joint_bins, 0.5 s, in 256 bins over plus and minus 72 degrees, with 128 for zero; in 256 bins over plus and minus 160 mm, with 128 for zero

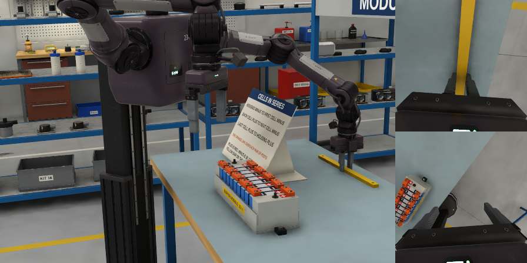R joints 152 54 -147 101 -84 30 121, 455 -378 365, 0 0 -100, 0 -100 0, 110. L joints 79 48 -121 51 -54 17 58, 527 481 14, 0 0 -100, 68 74 0, 21. Torso joints 860. Base. Camera 1059 -1394 638, -51 82 -24, 85 52 -3

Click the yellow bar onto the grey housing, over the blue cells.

128 128 128 128 128 128 128 255 154 140 131 161 106 117 138 0 129 128 128 128
